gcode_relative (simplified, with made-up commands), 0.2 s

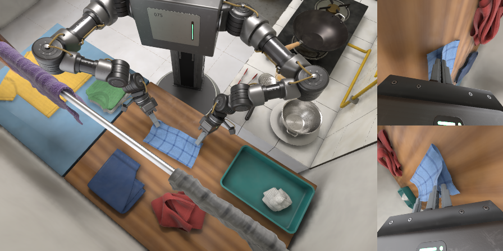R 494 -8 819, 45 50 -74, -50 -55 -67, 8. L 536 193 818, 60 -37 -70, 60 -37 71, 2. Base. Camera 841 224 1751, -37 -9 -93, -22 98 -1

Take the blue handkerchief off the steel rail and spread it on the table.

T1 G91 G1 X-1.4 Y0.5 Z-2.1 A0.0 B0.0 C0.0 S5.1
T2 G91 G1 X-2.5 Y1.0 Z-2.6 A0.0 B0.0 C0.0 S0.0
